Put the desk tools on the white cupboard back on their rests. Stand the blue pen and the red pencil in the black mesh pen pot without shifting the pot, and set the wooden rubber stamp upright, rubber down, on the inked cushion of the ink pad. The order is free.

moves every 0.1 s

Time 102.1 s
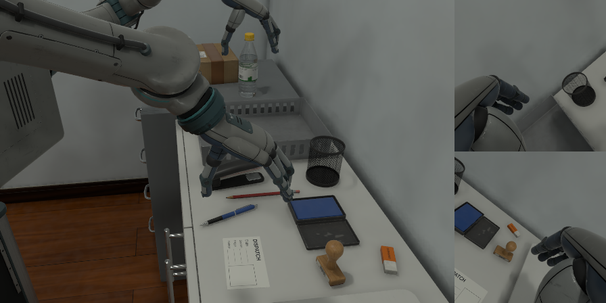C532 R507586367500600500600500508093t515490622i521603619m504605623r487605619l472601598e418506314 L514568470499600500400499491093t515510622i521397619m504395623r487394619l472398598e429558518

Lt500499500i500501500m500501500r500501500l500501500
R495498493 L502503494t500488500i500511503m500512500r500512500l500508504
R486494481 L505506485i500510503r500512500
R478490469 L509511473500499500500t500489500m500511500r500511499
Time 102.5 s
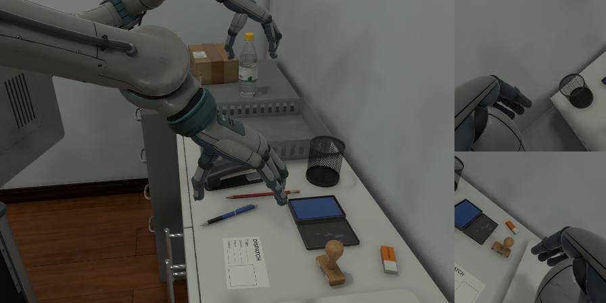C532 R503584362500600500600500509093t515490622i521603619m504605623r487605619l472601598e415506310 L516570466499600500400499491079t515499622i521406622m504406623r487406620l472406602e431558518

R473487461 L513515462t500488500i500508502m500512500r500510500l500505502
R472487459 L516518456500498500500t500490500i500511501m500510500r500505500l500506502
R472487459 L517520453500498500500t500492500i500505501m500501500r500504500l501506502
R473488463e460522468 L518520452500498499500t500501500i500504500m500502500r500504500l500499500
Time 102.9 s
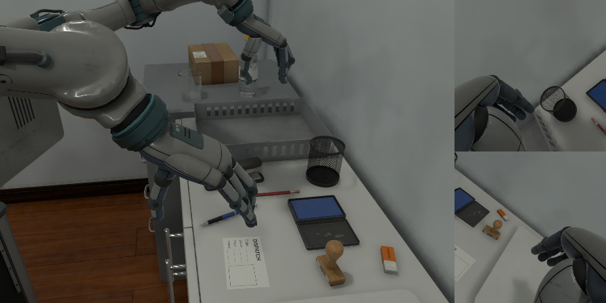C532 R491578345501600500600499509093t515490622i521603619m504605623r487605619l472602598e397509297 L522578447499600500401499488059t515488622i521414623m504414623r488413619l472412604e444553512

R476489468e467531468 L517521452t500502500l500504502
R484493477e479526477 L517521451500499499500t500501500l500501501
R494498489 L517520452500498500500t500496500i500502500m500502500l500504501
L518521454499498500500t501482497i500509500m500506499
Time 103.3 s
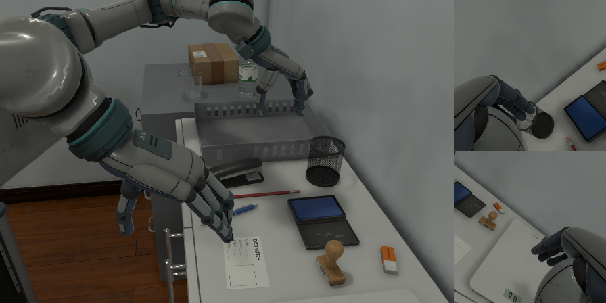C532 R485576337500600500600500509093t515490622i521603619m504605623r487605619l472602598e387519287 L530587426499600500401499485055t515488622i521418623m504417623r488416620l472414605e460549500

L518521454t500499500i500501500m500501500e533502463
L517520453500499499500i500497500m500498500l500501501
L516520452500498499500m500497500l501502501
L517519452l500501500
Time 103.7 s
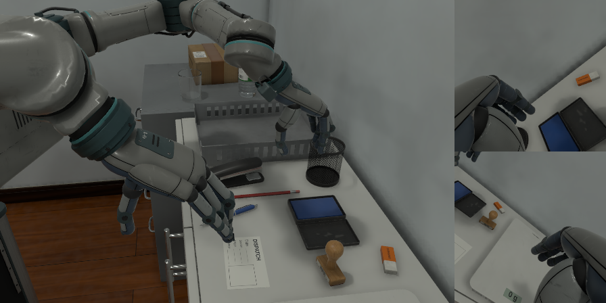C532 R485576337500600500600500509093t515490622i521603619m504605623r487605619l472602598e387519288 L537596405499600500401499483056t515488622i521417623m504417623r488416620l473416606e474549483

L517520452499498499500
L518520453l500499500
L518521452500498500500e514512451
L517521455e510516452
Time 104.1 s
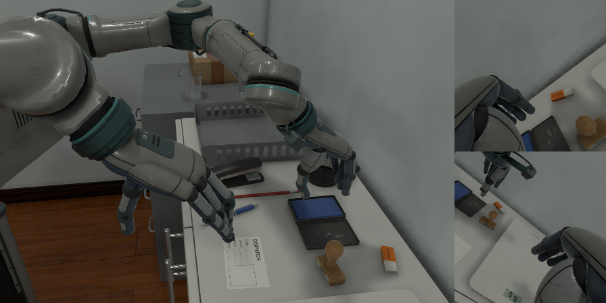C532 R485576337500600499600500509093t515490622i521603619m504605623r487605619l472602598e387519288 L544605385499600500402499480056t515488622i521417623m504417623r488416620l473416606e482552462

L515523457500499499500
L511523469
L506523485499499499500
L503518497
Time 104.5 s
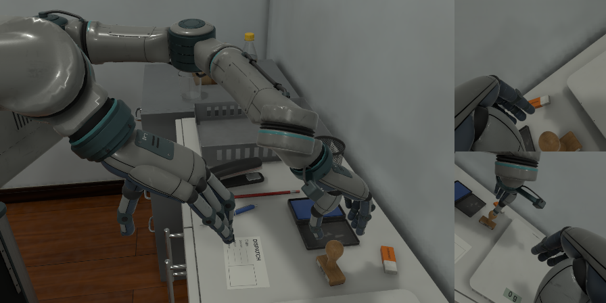C532 R485576337500600500600500509093t515490622i521603619m504605623r487605619l472602598e387519288 L548615373499600500402499479057t515488622i521417623m504417623r488416620l473415606e483558446

hold
hold
hold
L500501500t500498500i500499500m500501500r500501500l500501500
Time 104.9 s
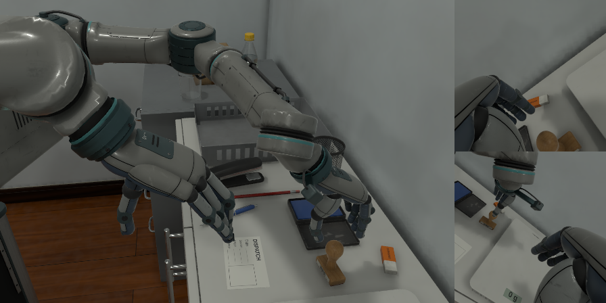C532 R485576337500600500600500509093t515490622i521603619m504605623r487605619l472602598e387519288 L548616374500600500402500479056t515488622i521417623m504417623r488416620l473416606e483559446

L501508502t500494500i500503500m500505500r500505500l500505501
L501516503l500503501
L501519503m500504500r500505500l500501500
L500519501i500503500m500502500l500502500
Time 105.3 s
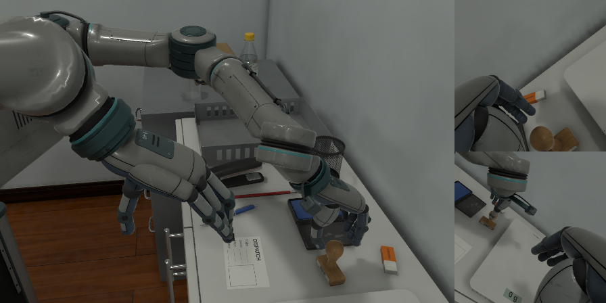C532 R485576337500600500600500509093t515490622i521603619m504605623r487605619l472602598e387519288 L549622375500600500402500479047t515483622i521420623m504422623r488422620l473419606e483562446

L500516500i500503500
L500511500t500503500i500499500
L500505500t500493499i500503500m500503500
L500502500t500499500i500502500m500501500
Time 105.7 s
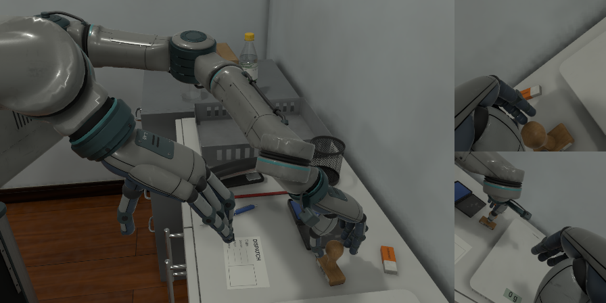C532 R485576337500600500600500509093t515490622i521603619m504605623r487605619l472602598e387519288 L549626375500600500402500479042t515480622i521422623m504424623r488423620l473421606e483564446

Lt501492499i500505500m500502500
Lt500502500i500500499m500499500l500502501
Lt500496500i500507500m500505500r500505500l500513501
Li500505500
